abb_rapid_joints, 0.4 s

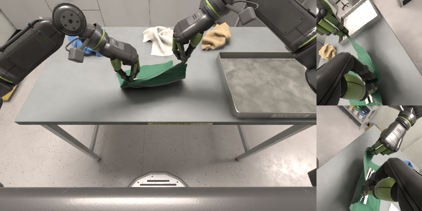R joints 80 34 -63 87 107 -84 -45, 478 -83 989, -1 1 -100, -14 99 1, 0, tips 14 43 125, 22 48 125, 6 49 126, -10 43 56, -22 42 51. L joints 66 42 -57 104 94 -76 -26, 444 97 937, -2 -1 -100, -13 99 -1, 0, tips 17 -39 125, 25 -50 126, 8 -50 126, -10 -43 56, -22 -42 51. Torso joints 371. Base. Head 0 58. Camera 92 0 1325, 53 0 -85, 0 -100 0
T_ROB_R: MoveAbsJ [79.5,33.9,-63.5,86.8,107.3,-84.3,-45.3], vmax, fine, tool0;
T_ROB_R: g_MoveTo 0.0;
T_ROB_R: Set_thumb [13.8,43.4,125.4];
T_ROB_R: Set_index [21.6,48.0,124.9];
T_ROB_R: Set_middle [6.3,49.0,126.4];
T_ROB_R: Set_ring [-10.0,43.1,55.8];
T_ROB_R: Set_little [-22.0,42.2,50.7];
T_ROB_L: MoveAbsJ [66.3,42.2,-57.4,104.2,94.1,-76.3,-26.2], vmax, fine, tool0;
T_ROB_L: g_MoveTo 0.0;
T_ROB_L: Set_thumb [17.2,-39.2,124.6];
T_ROB_L: Set_index [25.4,-50.3,125.6];
T_ROB_L: Set_middle [7.9,-50.1,125.8];
T_ROB_L: Set_ring [-10.4,-42.5,56.1];
T_ROB_L: Set_little [-21.9,-41.8,51.1];
Set_torso [371.4];
Set_base [0.0,0.0,0.0];
Set_head [-0.1,58.0];

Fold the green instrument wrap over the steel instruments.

T_ROB_R: MoveAbsJ [74.3,40.6,-63.2,99.7,104.7,-79.4,-40.9], vmax, fine, tool0;
T_ROB_R: Set_thumb [19.0,76.6,110.4];
T_ROB_R: Set_index [19.2,33.8,118.6];
T_ROB_R: Set_middle [4.4,33.8,117.2];
T_ROB_R: Set_ring [-10.4,42.7,55.7];
T_ROB_R: Set_little [-21.4,41.3,51.4];
T_ROB_L: MoveAbsJ [62.6,44.6,-58.2,111.2,90.5,-72.8,-23.2], vmax, fine, tool0;
T_ROB_L: Set_thumb [19.1,-69.1,110.6];
T_ROB_L: Set_index [20.0,-36.0,119.3];
T_ROB_L: Set_middle [4.3,-36.1,117.9];
T_ROB_L: Set_ring [-10.7,-42.5,55.8];
T_ROB_L: Set_little [-21.5,-41.7,51.1];
Set_base [0.1,0.0,0.0];
